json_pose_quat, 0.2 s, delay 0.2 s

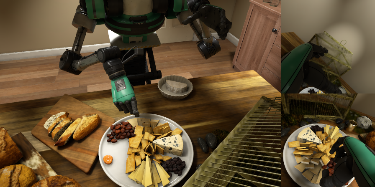R 599 -110 118, 4 34 -94, 100 -7 2, 26, tips 15 18 108, 16 76 109, 6 44 73, -10 40 65, -21 39 59. L 574 107 406, 68 -72 -13, -73 -68 -7, 96, tips 15 12 123, 21 -106 124, 4 -106 125, -13 -107 122, -28 -104 102. Camera 1155 -220 653, -76 17 -63, 22 98 0
{"right": {"position": [0.599, -0.110, 0.118], "rotation": [0.114, -0.719, -0.672, -0.134], "gripper": 0.026, "thumb": [0.015, 0.018, 0.108], "index": [0.016, 0.076, 0.109], "middle": [0.006, 0.044, 0.073], "ring": [-0.010, 0.040, 0.065], "little": [-0.021, 0.039, 0.059]}, "left": {"position": [0.574, 0.107, 0.406], "rotation": [0.239, 0.678, -0.322, 0.616], "gripper": 0.096, "thumb": [0.015, 0.012, 0.123], "index": [0.021, -0.106, 0.124], "middle": [0.004, -0.106, 0.125], "ring": [-0.013, -0.107, 0.122], "little": [-0.028, -0.104, 0.102]}}

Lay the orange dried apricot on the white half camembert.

{"right": {"position": [0.676, -0.198, 0.094], "rotation": [0.094, -0.671, -0.730, -0.094], "gripper": 0.030, "thumb": [0.015, 0.016, 0.107], "index": [0.016, 0.078, 0.107], "middle": [0.006, 0.044, 0.074], "ring": [-0.011, 0.040, 0.066], "little": [-0.021, 0.039, 0.060]}}
